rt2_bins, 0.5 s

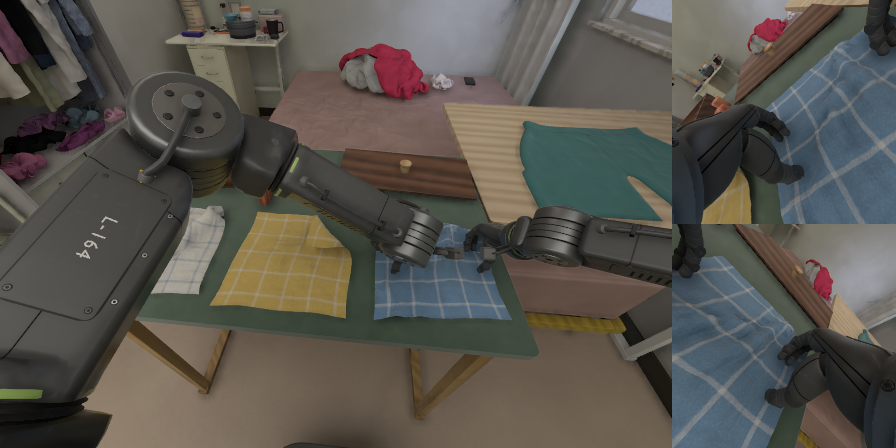R 511 -253 14, 0 0 -100, 99 11 0, 42, tips 12 12 104, 20 67 106, 5 67 105, -8 34 56, -18 33 50. L 492 -78 15, 0 0 -100, -99 -11 0, 43, tips 13 -11 104, 20 -67 105, 5 -67 106, -8 -34 56, -18 -33 50. Base. Camera 134 6 480, 69 7 -72, 9 -100 0

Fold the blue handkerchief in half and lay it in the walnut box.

0 128 128 127 128 128 128 118 129 128 129 128 128 128 129 128 129 128 128 128 128 128 128 128 128 127 128 128 126 119 127 128 128 128 128 128 128 128 128 128 128 128 128 128 128 128 128 128
